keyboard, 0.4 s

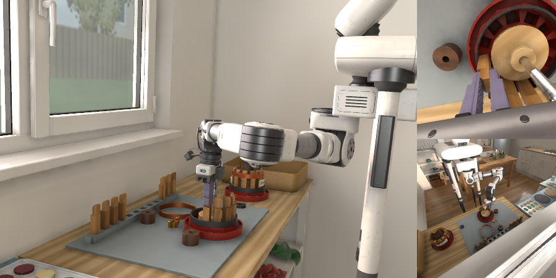R 16 370 1234, -1 100 0, 38 0 93, 11. Base. Camera 494, 1 14 99, 100 -5 0

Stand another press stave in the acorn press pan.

> z17
